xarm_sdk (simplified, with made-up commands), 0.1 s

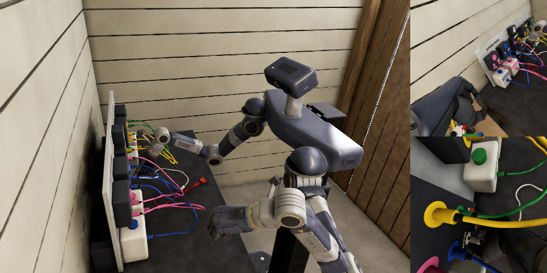R 635 -286 140, 64 57 -52, 0 -67 -74, 8, tips 15 31 125, 15 64 126, 6 44 74, -9 40 65, -21 39 59. L 407 342 386, 12 -25 -96, -88 43 -22, 12, tips 15 -28 124, 16 -66 125, 6 -44 75, -10 -40 66, -21 -39 59. Base. Camera 598 864 1014, -22 -83 -51, -97 24 2
right.set_servo_cartesian([635.2, -286.3, 139.5, -124.8, -25.5, -32.0])
right.set_gripper_position(75)
right.move_thumb(15.0, 30.6, 124.6)
right.move_index(15.2, 64.1, 126.0)
right.move_middle(6.0, 44.0, 74.0)
right.move_ring(-9.5, 39.9, 65.5)
right.move_little(-21.4, 39.4, 59.2)
left.set_servo_cartesian([406.6, 342.4, 386.2, -167.2, -9.8, -118.4])
left.set_gripper_position(110)
left.move_thumb(14.5, -27.6, 124.2)
left.move_index(15.5, -66.1, 125.3)
left.move_middle(6.4, -43.9, 74.8)
left.move_ring(-9.9, -39.9, 66.1)
left.move_little(-21.3, -39.3, 59.4)
base.move(0.0, 0.0, 0.0)

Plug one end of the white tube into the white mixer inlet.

right.set_servo_cartesian([625.8, -286.7, 137.1, -124.9, -25.5, -31.5])
right.set_gripper_position(81)
right.move_thumb(14.6, 30.2, 124.7)
right.move_index(15.3, 63.1, 125.5)
right.move_middle(6.0, 44.0, 74.1)
right.move_ring(-9.5, 40.6, 64.9)
right.move_little(-21.3, 39.4, 59.7)
left.set_servo_cartesian([406.4, 342.7, 386.1, -167.2, -9.8, -118.4])
left.set_gripper_position(109)
left.move_thumb(14.7, -28.0, 124.2)
left.move_index(15.4, -66.1, 125.3)
left.move_middle(6.3, -43.9, 74.7)
left.move_ring(-10.0, -39.9, 65.5)
left.move_little(-20.7, -39.3, 58.6)
base.move(0.0, -0.1, 0.0)
